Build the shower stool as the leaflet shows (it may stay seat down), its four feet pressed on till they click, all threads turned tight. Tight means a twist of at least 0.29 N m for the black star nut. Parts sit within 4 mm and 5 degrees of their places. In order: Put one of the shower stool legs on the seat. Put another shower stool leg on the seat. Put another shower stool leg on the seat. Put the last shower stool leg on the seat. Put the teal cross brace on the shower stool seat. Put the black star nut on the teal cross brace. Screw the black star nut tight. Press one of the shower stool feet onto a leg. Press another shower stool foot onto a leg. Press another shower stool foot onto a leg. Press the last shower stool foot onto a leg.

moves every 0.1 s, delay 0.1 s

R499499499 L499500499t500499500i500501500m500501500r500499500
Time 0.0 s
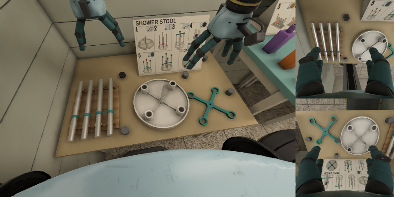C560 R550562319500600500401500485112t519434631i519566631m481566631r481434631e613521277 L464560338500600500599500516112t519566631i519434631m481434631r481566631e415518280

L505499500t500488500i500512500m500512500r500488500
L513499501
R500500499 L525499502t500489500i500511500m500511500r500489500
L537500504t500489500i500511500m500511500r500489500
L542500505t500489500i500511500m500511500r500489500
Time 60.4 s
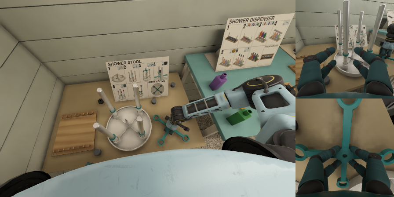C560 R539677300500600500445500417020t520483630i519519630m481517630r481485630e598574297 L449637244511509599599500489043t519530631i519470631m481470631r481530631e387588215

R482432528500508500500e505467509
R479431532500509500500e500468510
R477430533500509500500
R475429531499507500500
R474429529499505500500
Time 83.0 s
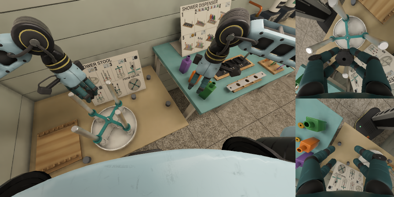C560 R554594320500600500445500416044t518470631i519530631m481530631r481470631e619546280 L445595304513599490413516546021t519518631i519480631m481482631r481519631e383554260

L503576494
L501579498
L500574499
L500566498
L500554498
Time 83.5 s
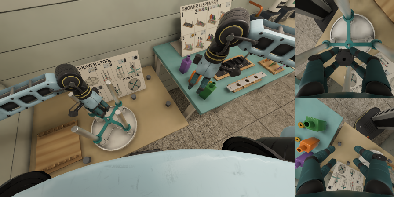C560 R554594320500600500445500416044t518470631i519530631m481530631r481470631e619546279 L447630301514598489411517542021t519518631i519480631m481482631r481519631e383567256

L500542498
L499526499
hold
L500503499
Lt500491497i499516494m499513495r499485494
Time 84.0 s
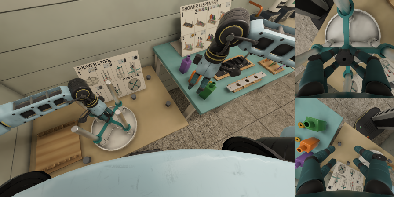C560 R554594320500600500445500416044t518470631i519530631m481530631r481470631e619546280 L447641301514598489411517542021t519518631i519480631m481482631r481519631e384571256

Lm499513495r499485494
Li499516494m499513495r499485494
L500501500502500501500i499516494m499513495r499484494
L500504500503500501500
L500506499503500502500
L500506499
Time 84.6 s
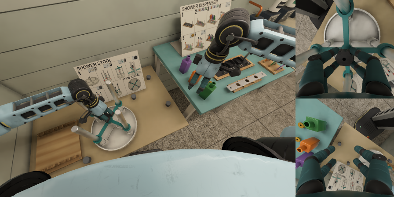C560 R554594320500600500445500416044t518470631i519530631m481530631r481470631e619546280 L447642301513599491411515543022t519518631i519480631m481482631r481520631e384571256

L500507499
L500507499
L500508499
L500508499
L500506499
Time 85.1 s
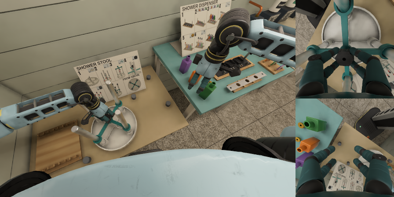C560 R554594320500600500445500416044t518470631i519530631m481530631r481470631e619546280 L447646301512599492411514543022t519518631i519480631m481482631r481520631e385573256

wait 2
Li499518493m499515495r499483494
Li499518493r499483494
Li499518493r499483494
Li499518493r499483494
hold
Li499516493m499513495r499484494
Lt500493498i499513495m499510496r499488496
Lt500498500i500504499m500503499r500496499
Lt500501500i500499500m500499500r500501500
Lt500503500i500497500m500497500r500503500
L500500499t500505500i500495500m500495500r500505500
Lt500508500i500493500m500492500r500507500
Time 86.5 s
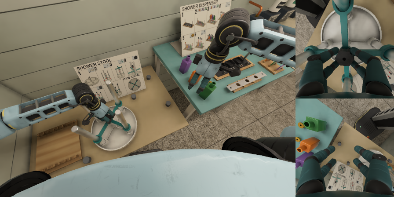C560 R554594320500600500445500416044t518470631i519530631m481530631r481470631e619546280 L447647301512599492411514543026t519521631i519478631m481480631r481522631e385573256

Lt500506500i500495500m500494500r500505500
hold
hold
L500499499503500504500
L500499499505500508500
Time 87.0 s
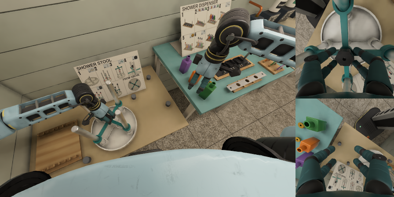C560 R554594320500600500445500416044t518470631i519530631m481530631r481470631e619546280 L447647301511599493411513543039t519528631i519472631m481473631r481528631e385573256

L501500498506500509500
L501500498506500508500
L501500498504500505500
L500500499502500503500
hold
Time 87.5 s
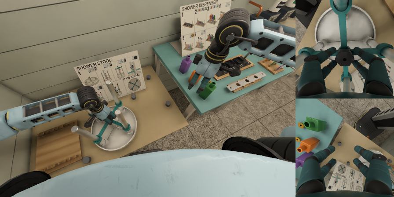C560 R554594320500600500445500416044t518470631i519530631m481530631r481470631e619546280 L447647301501600500410500543039t519528631i519472631m481473631r481528631e386574258

hold
L500499499
Lt500495500i500505500m500504500r500495500
L500497499500501500500
L499496499t500495500m500504500r500495500
L499497499500498500500t500495500i500505500m500504500r500495500
